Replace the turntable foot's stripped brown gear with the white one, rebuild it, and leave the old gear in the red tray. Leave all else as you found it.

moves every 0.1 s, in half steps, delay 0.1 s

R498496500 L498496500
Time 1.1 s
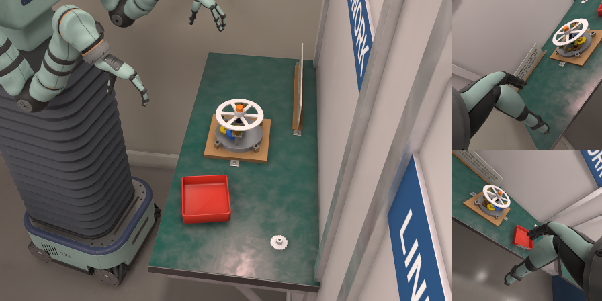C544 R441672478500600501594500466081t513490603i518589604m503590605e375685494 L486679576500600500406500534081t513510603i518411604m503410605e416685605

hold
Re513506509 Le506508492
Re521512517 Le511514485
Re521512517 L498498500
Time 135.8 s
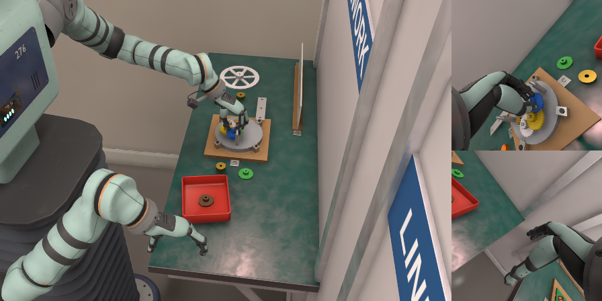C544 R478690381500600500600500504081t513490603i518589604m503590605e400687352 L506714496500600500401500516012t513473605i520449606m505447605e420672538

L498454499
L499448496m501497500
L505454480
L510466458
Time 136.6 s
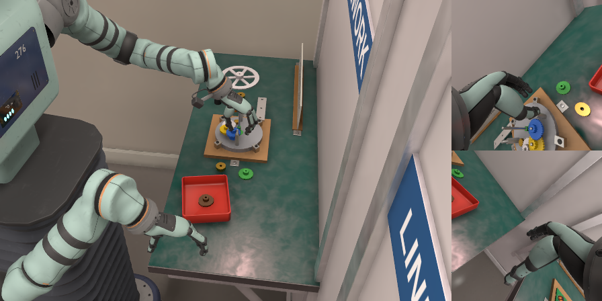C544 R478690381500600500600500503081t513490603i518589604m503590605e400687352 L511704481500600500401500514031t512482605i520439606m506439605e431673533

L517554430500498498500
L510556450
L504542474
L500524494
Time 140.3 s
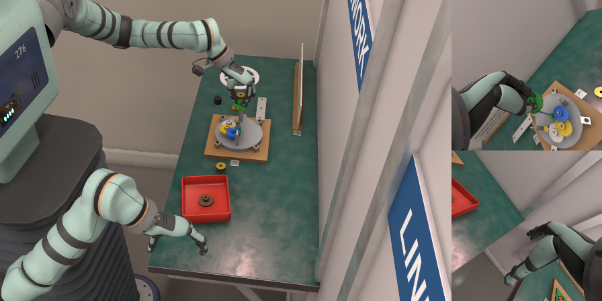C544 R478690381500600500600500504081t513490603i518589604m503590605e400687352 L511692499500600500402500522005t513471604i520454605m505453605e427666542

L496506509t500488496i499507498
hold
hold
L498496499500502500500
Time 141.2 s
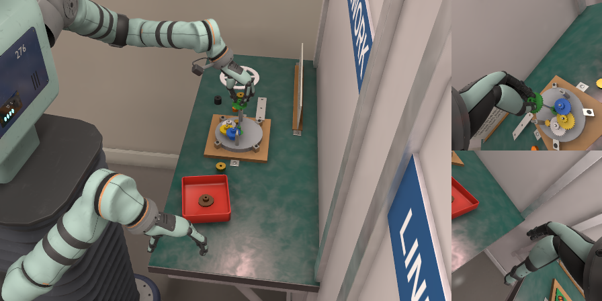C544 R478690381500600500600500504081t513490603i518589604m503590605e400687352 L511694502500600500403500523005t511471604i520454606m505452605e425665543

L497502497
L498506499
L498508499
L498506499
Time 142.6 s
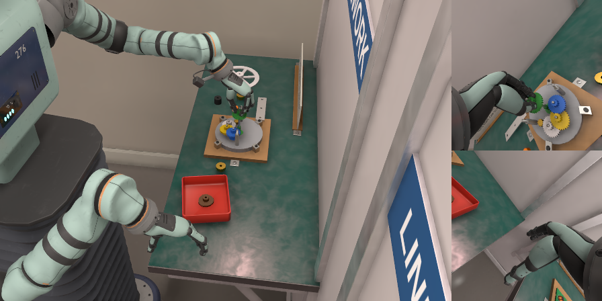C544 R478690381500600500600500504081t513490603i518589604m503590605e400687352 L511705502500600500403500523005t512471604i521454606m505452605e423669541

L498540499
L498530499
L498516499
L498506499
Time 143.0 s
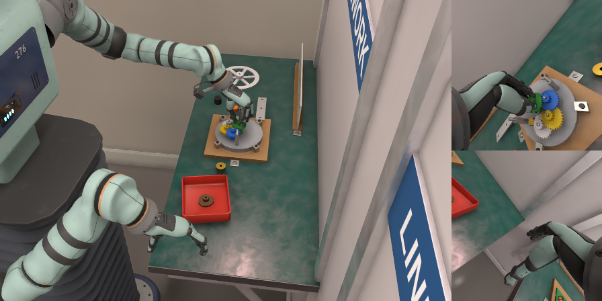C544 R478690381500600500600500504081t513490603i518589604m503590605e400687352 L511713502500600500403500523005t512471604i521454606m505452605e421672538

hold
hold
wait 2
Lt501494499i499504499m500503499
L498496499500498500500t500499500i500501500m500501500
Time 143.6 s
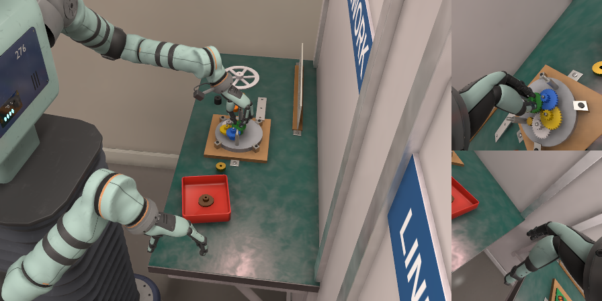C544 R478690381500600500600500504081t513490603i518589604m503590605e400687352 L511714502500600500403500523005t512471604i521454606m505452605e421672538

Lt500501500i500499500m500499500
Lt500501500i500498500m500498500
L498494499500502500500t500502499i500498499m500498499
L498490499t500503500i500497500m500497500
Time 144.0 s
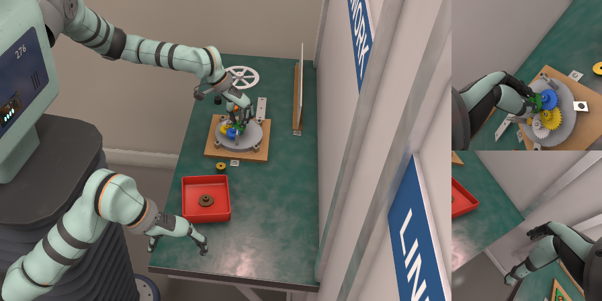C544 R478690381500600500600500504081t513490603i518589604m503590605e400687352 L511714502500600500403500522009t512473605i521452606m505450606e421672538

L498478499t500508500i499489500m500491500
L498464499t501513500i500484500m500487500
L498444500t501515500i499483499m500485500
L500428500t500510500
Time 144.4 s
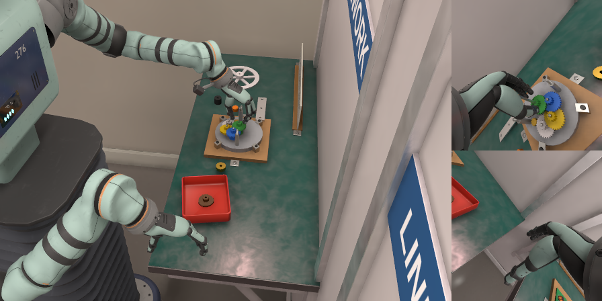C544 R478690381500600500600500504081t513490603i518589604m503590605e400687352 L511708502500600500403500523029t512482605i520440606m505440605e422671539

L501426504
L505434511500498500500t500502500i500498500e518476516
L512456522498498500500e513484511
L517482535496496501500
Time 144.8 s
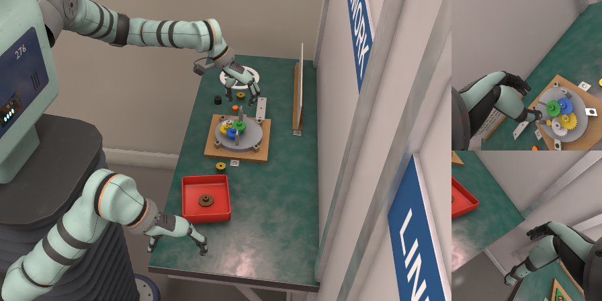C544 R478690381500600500600500504081t513490603i518589604m503590605e400687352 L512694504500600499402500522045t512489605i520432605m505432605e425665543

L524510547496496501500
L531532558496494501500
L533548564494494500500
L533556566494494500500
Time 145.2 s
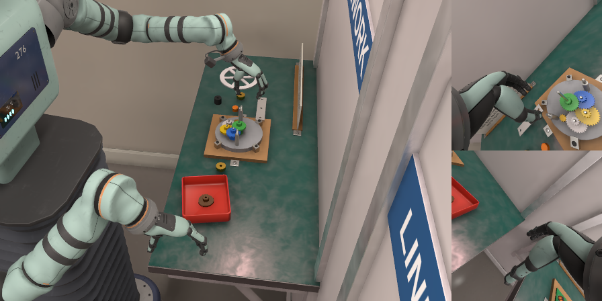C544 R478690381500600500600500504081t513490603i518589604m503590605e400687353 L518698515499600495402500519045t513490605i520432605m505432605e427664544

L533560566496494501500
L532562562496494501500
L527558551496494499500
L520552540
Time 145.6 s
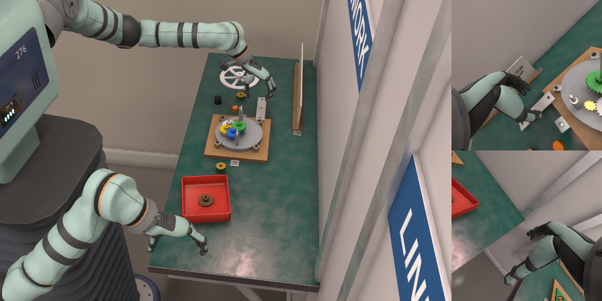C544 R478690381500600500600500504081t513490603i518589604m503590605e400687353 L526712529498599490401499514045t513490605i520432605m505432605e430665541

L513536526500496500500
L506518515
L501506506
L498500500
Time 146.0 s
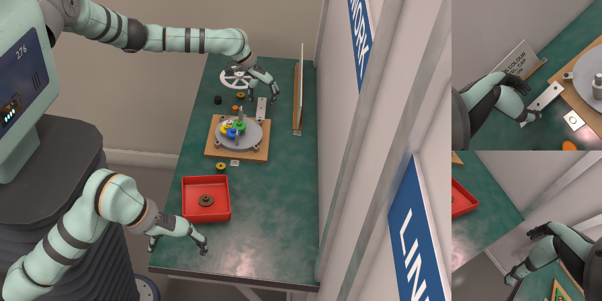C544 R478690381500600500600500504081t513490603i518589604m503590605e400687353 L529720535498599489401500512045t513490605i520432605m505432605e435666538

hold
hold
hold
L498514499500498498500t500494500i500505500m501505500
L497528497499498496500
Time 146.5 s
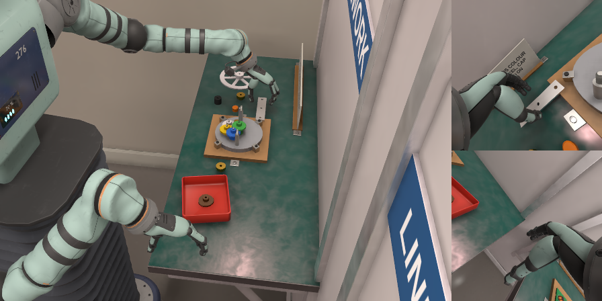C544 R478690381500600500600500504081t513490603i518589604m503590605e400687353 L529721535499599489401500512043t513489605i520433605m505433605e435667537

L497528497i500505500m500505500
L498520499t500495500i500505500m500505500
L498510499t500496500i500505500m500505500
Lt500496500i500505500m500505500
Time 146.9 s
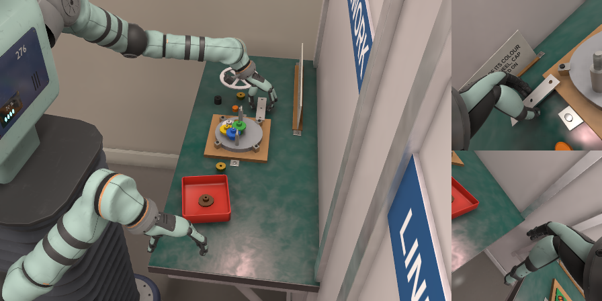C544 R478690381500600500600500504081t513490603i518589604m503590605e400687353 L529727535500599489401501511032t513483605i520438605m505439605e435669535

Lt500496500i500505500m500505500
Lt500496500i500505500m500505500
L498496500t500500499i500505500m500501500
Lt500497499i500501500m500502499
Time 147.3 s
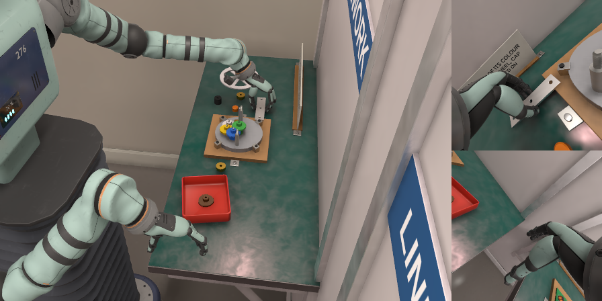C544 R478690381500600500600500504081t513490603i518589604m503590605e400687353 L529727535500599489401501511025t513481605i520443606m506444606e435669535

Lt500492498i499502499m500503498
L500496498t501487498i499503499m500505498
hold
L498492499i500505499
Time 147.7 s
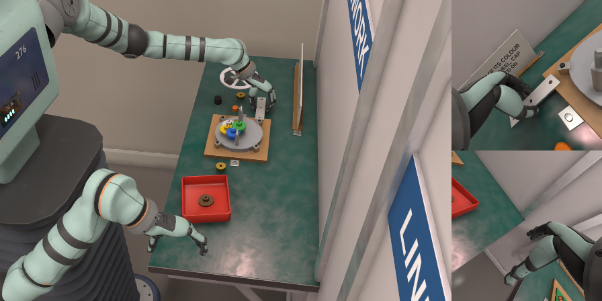C544 R478690381500600500600500504081t513490603i518589604m503590605e400687353 L529727535500599489401501511023t513479604i520444605m506444605e435669535

L498480499
L497464497m499506498
L494442493t501489497e487492514
L490424486502500500500
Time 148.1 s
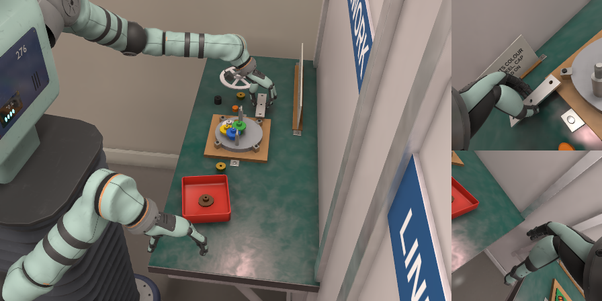C544 R478690381500600500600500504081t513490603i518589604m503590605e400687353 L529720534500599489401501511023t513479605i520444605m505444605e433668537

L485416475
L479416464502500500500
L471420450504500499500
L466430438504502501500
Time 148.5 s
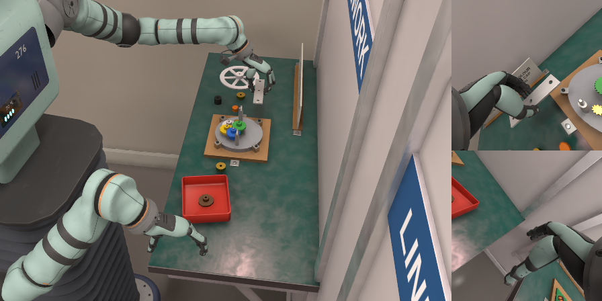C544 R478690381500600500600500504081t513490603i518589604m503590605e400687352 L525704528501600492401502511023t513479604i520444605m505444605e430665542

L463444433504502501500
L462458431506500500500
L463478433506500500500
L463494435504502501500e495516489
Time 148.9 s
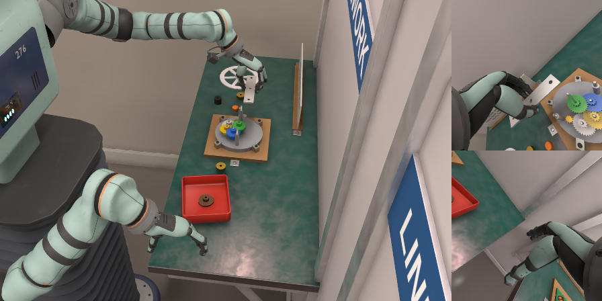C544 R478690381500600500600500503081t513490603i518589604m503590605e400687352 L518693514501600497401501511023t513479604i520444605m505444605e427662545

L468504446502502501500e496520484
L475510457502502501500
L484512471
L490510484
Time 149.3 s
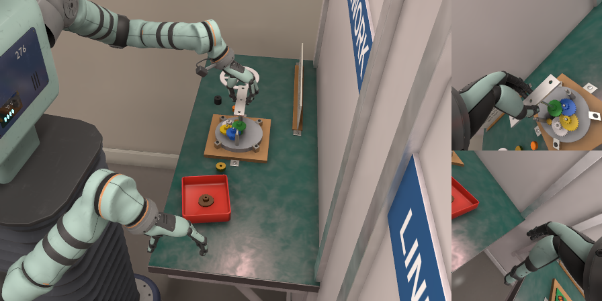C544 R478690381500600500600500504081t513490603i518589604m503590605e400687353 L512695504500600499401500513023t513479604i520444605m505444605e425666543

L494504491
L497500495
hold
L498496499502500500500
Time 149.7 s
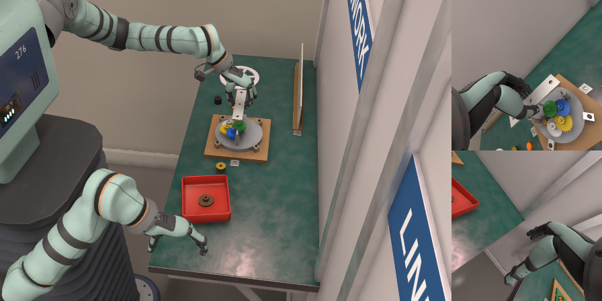C544 R478690381500600500600500504081t513490603i518589604m503590605e400687353 L511697502500600499401500513023t513479604i520444605m505444605e425667542

hold
hold
hold
L498498500496502501500
L498500500494502501500
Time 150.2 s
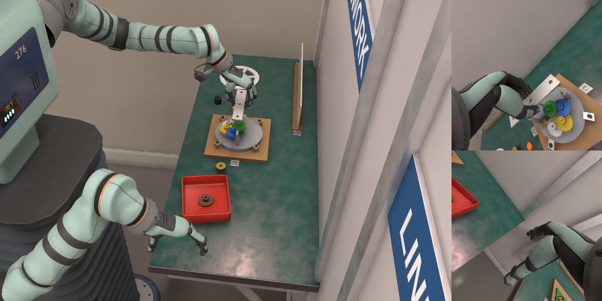C544 R478690381500600500600500504081t513490603i518589604m503590605e400687353 L511697502500600500401500513023t513479604i520444605m505444605e425667542

L498502500
L498504499500502500500
L498506499
L498508499
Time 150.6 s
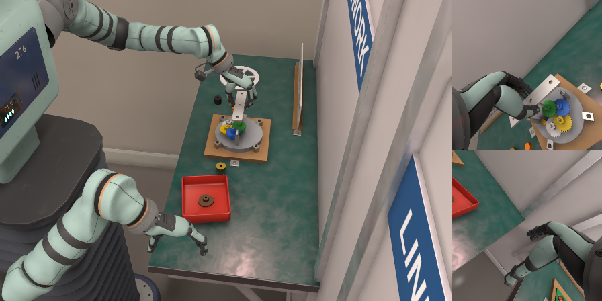C544 R478690381500600500600500504081t513490603i518589604m503590605e400687353 L511698502499600498401500514023t513479604i520444605m505444605e424667542

hold
hold
hold
Li499506498m500505498
hold
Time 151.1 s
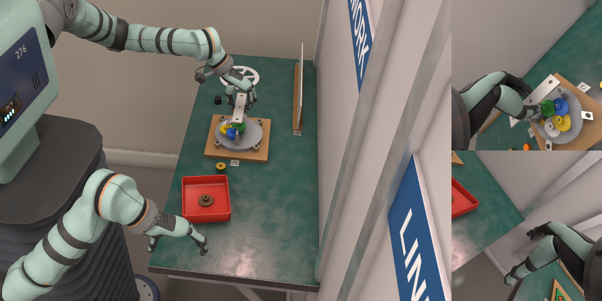C544 R478690381500600500600500504081t513490603i518589604m503590605e400687353 L511700502499600498401500514023t513479604i520444605m505444605e424668542

hold
L498506499
L498516499
L498522499
